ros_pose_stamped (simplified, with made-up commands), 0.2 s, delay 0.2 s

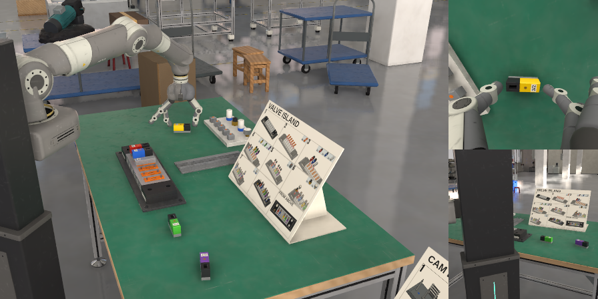R 798 -92 45, -1 1 -100, -37 93 1, 82, tips 0 -54 176, 30 125 157, 0 52 178, -30 119 162. Base. Camera -910 -951 809, 84 33 -42, 37 -93 0
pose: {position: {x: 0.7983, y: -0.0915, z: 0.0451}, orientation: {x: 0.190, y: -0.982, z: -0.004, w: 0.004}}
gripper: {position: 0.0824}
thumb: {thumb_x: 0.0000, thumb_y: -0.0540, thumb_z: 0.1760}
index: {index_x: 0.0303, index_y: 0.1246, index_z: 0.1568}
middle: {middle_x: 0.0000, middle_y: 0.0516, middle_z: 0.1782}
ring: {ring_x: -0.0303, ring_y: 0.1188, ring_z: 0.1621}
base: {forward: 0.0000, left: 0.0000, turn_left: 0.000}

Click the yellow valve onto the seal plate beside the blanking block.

pose: {position: {x: 0.7982, y: -0.0913, z: 0.0326}, orientation: {x: 0.190, y: -0.982, z: -0.004, w: 0.003}}
gripper: {position: 0.0512}
thumb: {thumb_x: 0.0000, thumb_y: -0.0389, thumb_z: 0.1751}
index: {index_x: 0.0303, index_y: 0.1226, index_z: 0.1588}
middle: {middle_x: 0.0000, middle_y: 0.0316, middle_z: 0.1763}
ring: {ring_x: -0.0303, ring_y: 0.1238, ring_z: 0.1581}
